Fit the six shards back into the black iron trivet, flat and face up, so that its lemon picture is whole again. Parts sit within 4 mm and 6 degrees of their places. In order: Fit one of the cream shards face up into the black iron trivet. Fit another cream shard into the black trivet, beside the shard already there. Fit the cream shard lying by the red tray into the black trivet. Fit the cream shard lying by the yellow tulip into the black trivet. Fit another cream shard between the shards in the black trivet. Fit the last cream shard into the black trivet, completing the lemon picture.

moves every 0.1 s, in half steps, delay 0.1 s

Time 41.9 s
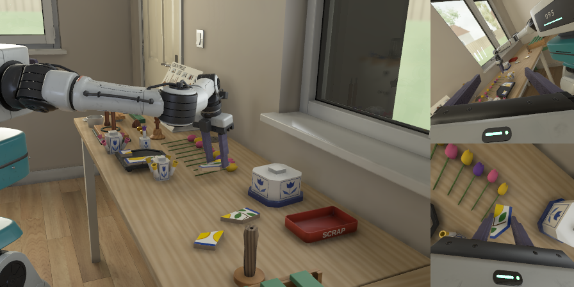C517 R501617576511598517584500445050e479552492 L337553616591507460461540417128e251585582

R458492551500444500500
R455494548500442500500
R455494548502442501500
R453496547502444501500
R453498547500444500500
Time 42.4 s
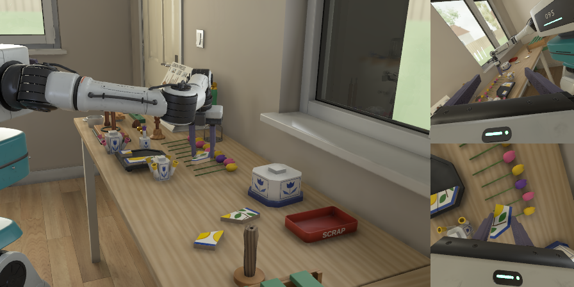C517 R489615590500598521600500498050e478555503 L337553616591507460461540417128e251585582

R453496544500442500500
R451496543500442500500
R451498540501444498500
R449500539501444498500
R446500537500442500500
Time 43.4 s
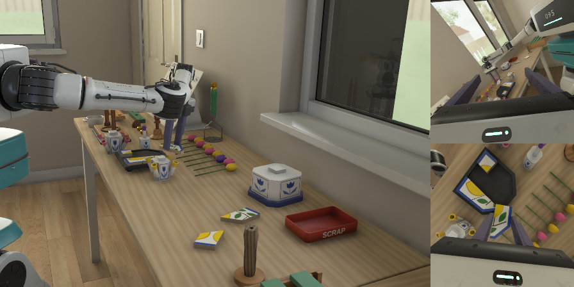C517 R460615612482598510547500589050e467557533 L337553616591507460461540417128e251585582

R442504529500444500500
R442504529500444500500
R442506526501442498500
R442506526503444500500
R447508522500450500500
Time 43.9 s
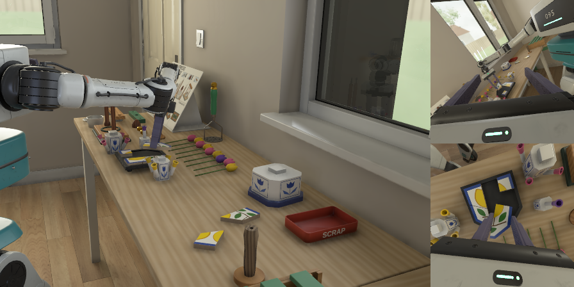C517 R444617620480598498493500600050e455556547 L337553616591507460461540417128e251585582

R457508517500458500500
R470504512500472500500
R481504508500482500500
hold
hold
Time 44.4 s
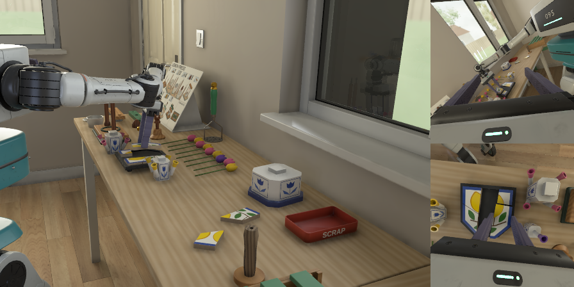C517 R435619623481598492463500593050e448556553 L337553616591507460461540417128e251585582

R500500500
hold
hold
R500504500
R497510500
R497514500
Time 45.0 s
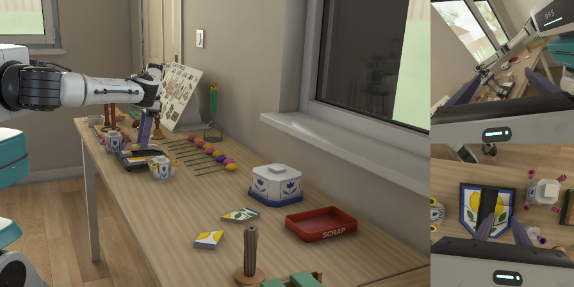C517 R435619623481598492463500593050e448556553 L337553616591507460461540417128e251585582

R500512500
R502512501
R502512501
R499510502500498500500
R499508502500498500510
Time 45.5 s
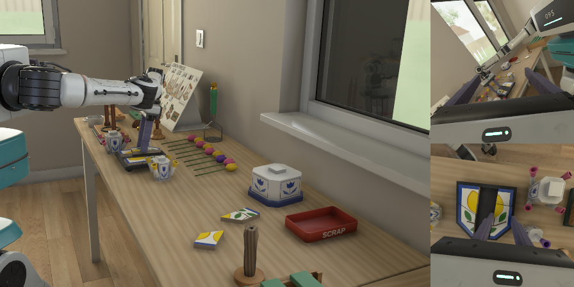C517 R435623623481598492463500593050e447558554 L337553616591507460461540417128e251585582

R499508502500498500509
hold
hold
hold
hold
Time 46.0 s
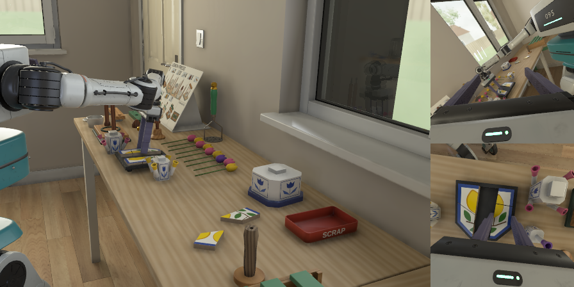C517 R435624623481598492463500593050e447558554 L337553616591507460461540417128e251585582

hold
hold
hold
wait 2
R502482494
R507464485500502500506
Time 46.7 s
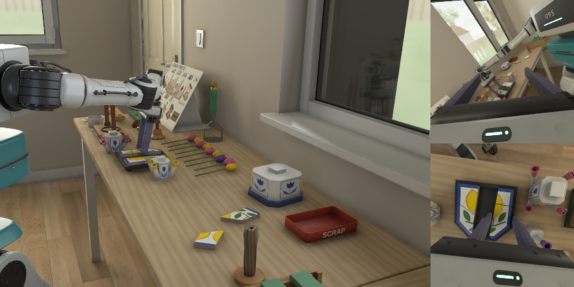C517 R434623623481598492462500593059e447557553 L337553616591507460461540417128e251585582

R517454462500510500500
R526454437500520500500
R536460414500532503500
R542468401499542502500
R545474393499548502500
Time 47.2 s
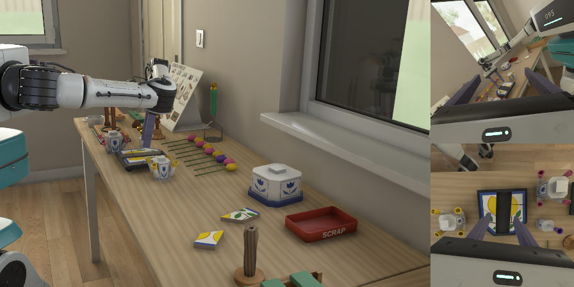C517 R443611605480598498485499599065e467556533 L337553616591507460461540417128e251585582

R545478393499548502500
R546480392499548502500
R546484392498546503500
R546488392498546503500
R546490392499548502500
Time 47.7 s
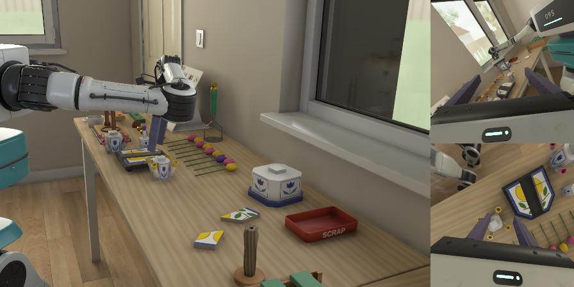C517 R456606575481598507530499595065e479552497 L337553616591507460461540417128e251585582

R545492390497548500500
R546492392497546500500
R548496393499546502500
R546498392499546502500
R546498392499546502500e442446386
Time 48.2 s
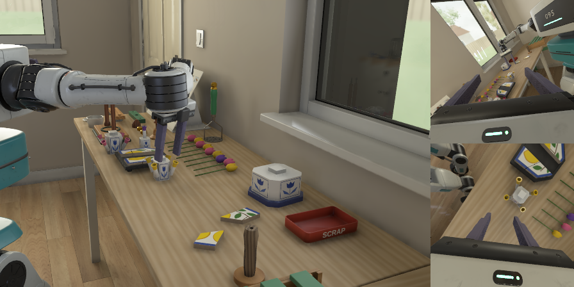C517 R468604545485598515569500572065e472535460 L337553616591507460461540417128e251585582

R546500392500546500500e433454400
R548502393500546500500e427460408
R548504393497546500500e429466425
R548508393497548500500e429474435
R548510393500548500500
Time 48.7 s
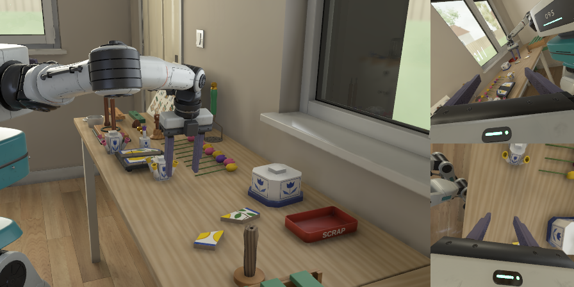C517 R481605515493598520594500534065e452525436 L337553616591507460461540417128e251585582

R546512392500546500500
R545516393497546500500
R547524394497546500500
R546530399498544499500e461508475
R536536414498540499500e474512482
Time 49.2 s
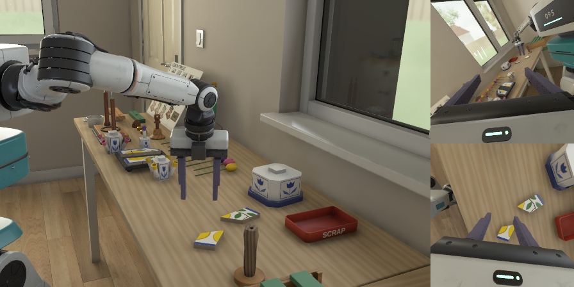C517 R494611485502598521599500490065e437523426 L337553616591507460461540417128e251585582

R528542435498534499500
R517538462498524499500
R507530485498514499500
R502516497
R500504500500502500500
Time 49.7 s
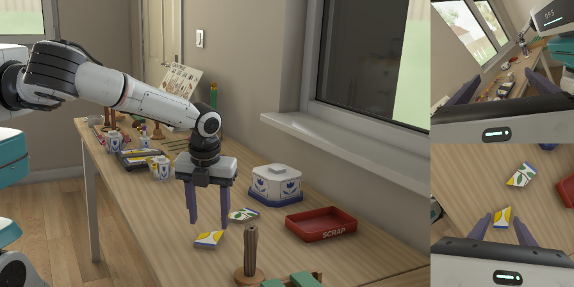C517 R498620476506598520595500470065e436525425 L337553616591507460461540417128e251585582

hold
R499500502
R499504502
R500518500
R503530500
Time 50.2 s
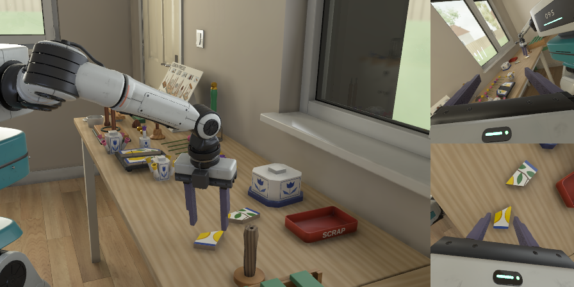C517 R498622476506598520595500470065e436525425 L337553616591507460461540417128e251585582

R503528500
R500522500
R500516500
R502510501
hold
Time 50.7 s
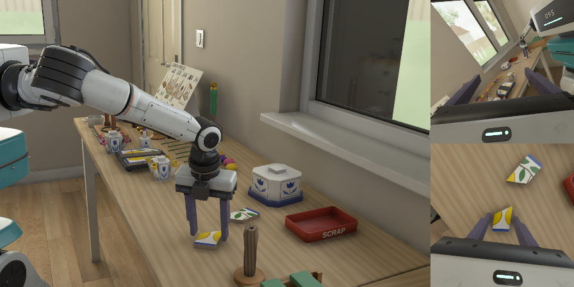C517 R499627476506598520595500470065e438527425 L337553616591507460461540417128e251585582

hold
R498500499500500500460
R498500499500500500460
R500500500500500500460
R500500500500500500460
R500500500500500500490
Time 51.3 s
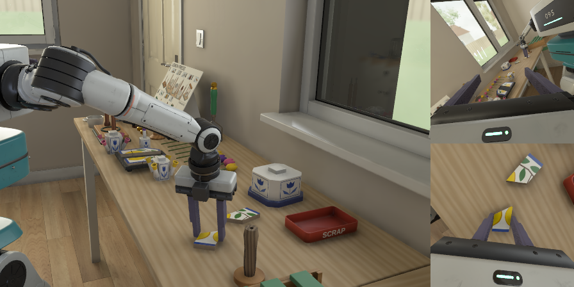C517 R498627476506598520595500470048e438527425 L337553616591507460461540417128e251585582

R500500500500500500490
R500500500500500500490
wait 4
R498482506
R493462515500502500500
R480452535500506500500e490476503
R468452561500512500500e495474506
R459456582500516500500e506472512
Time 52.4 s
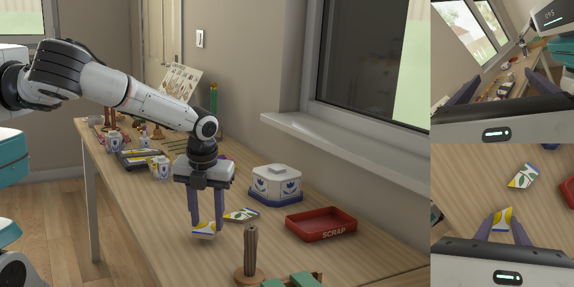C517 R495619482507598520594500466048e436522426 L337553616591507460461540417128e251585582

R452460594500518500500
R447466601502520501500
R447472604502520501500
R447478604502520501500e554494542
R446482605502522501500e564508548
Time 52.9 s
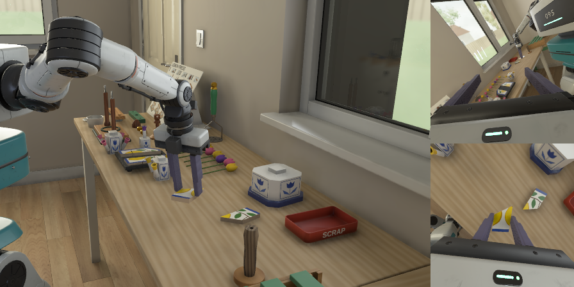C517 R482610509511598517587499450048e446515435 L337553616591507460461540417128e251585582

R446484605502522501500e573518559
R446486605502522501500e582534571
R446488605502522501500
R447490604500520500500
R449492602500520500500
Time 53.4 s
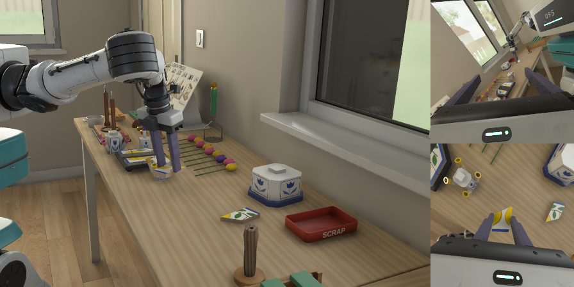C517 R467605538514598515575499434048e470528458 L337553616591507460461540417128e251585582

R450494600503520500500
R448498599503520500500e538622646
R446500602500520500500e514608661
R444500608500520500500
R442504607500520500500e477550650
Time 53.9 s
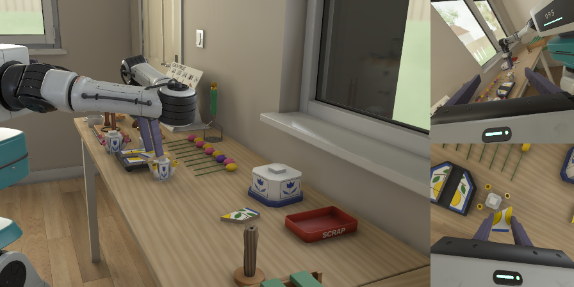C517 R452604566516598512560500420048e478558499 L337553616591507460461540417128e251585582

R443508605501518498500e471508632
R443510605503518500500e465476620
R445518604503520500500e459474608
R447524604503520500500e447494601
R454534588502518501500e446510582
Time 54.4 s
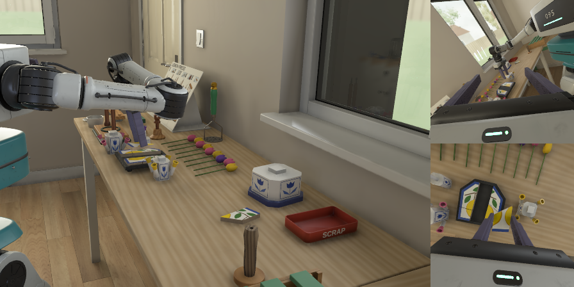C517 R437608595520598508543499410048e466556533 L337553616591507460461540417128e251585582

R462544569503514502500
R477542543504510501500
R489534517502506501500
R496522505
hold
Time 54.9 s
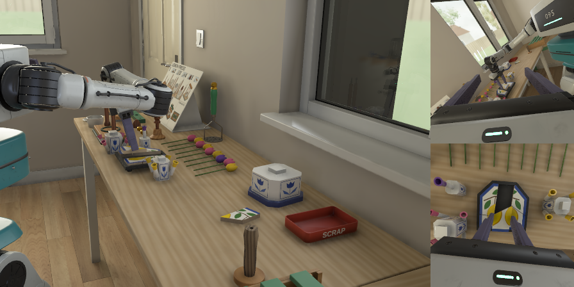C517 R430617608520598506533499406048e459560542 L337553616591507460461540417128e251585582

R500502500
hold
hold
hold
R500504497
R500510497
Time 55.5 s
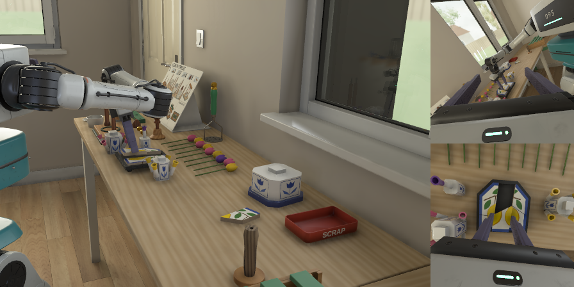C517 R430618608520598507533500406048e459560542 L337553616591507460461540417128e251585582

R500514500
R500514500
R500512500
R500510500
R498506499
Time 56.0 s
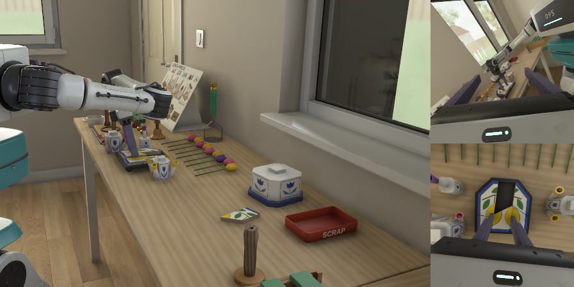C517 R430622608520598507534500406048e459562542 L337553616591507460461540417128e251585582

R497502500500502500510
R497500500500502500509
hold
hold
hold
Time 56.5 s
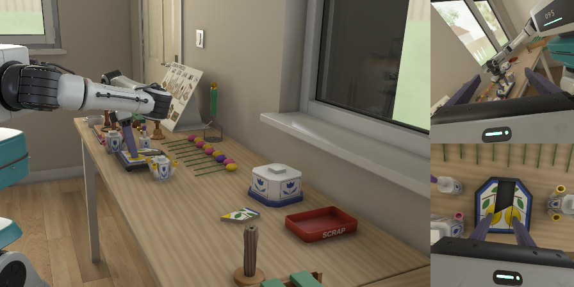C517 R430622608520598507533500405058e458562542 L337553616591507460461540417128e251585582

hold
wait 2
R504482495
R511462489500500500507
R529452469501498498500
R546454447500496497500
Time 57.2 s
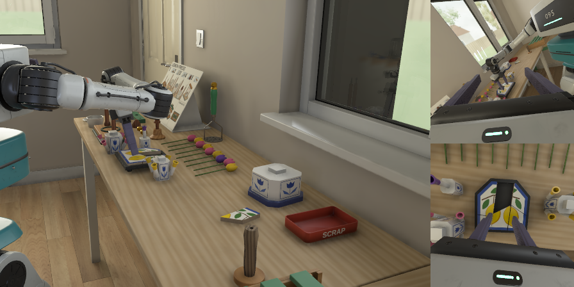C517 R432617606520598507533500406057e462559539 L337553616591507460461540417128e251585582

R561458431500494497500
R573464420501492496500
R577472413501492496500
R579478412501492496500
R579484412501492496500
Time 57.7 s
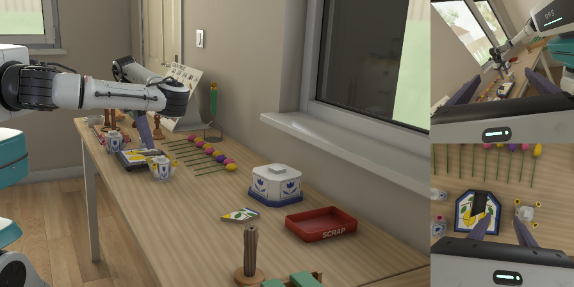C517 R450606585523597510539500408064e476553513 L337553616591507460461540417128e251585582

R579488412501490496500
R579490412501490496500
R582492411501492496500
R582494411501492496500
R580498410501492496500
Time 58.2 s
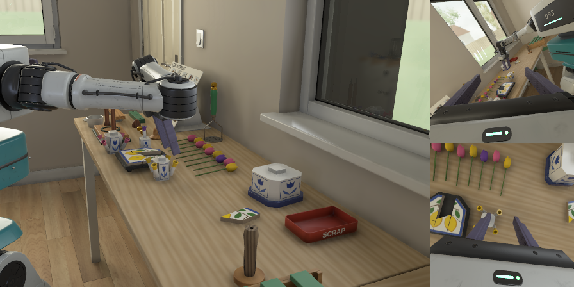C517 R473603561526595515548500412064e478544476 L337553616591507460461540417128e251585582

R580500410501492496500
R580502410501492496500e452462392
R582506411502492497500
R582510411504492495500
R580512410502492494500
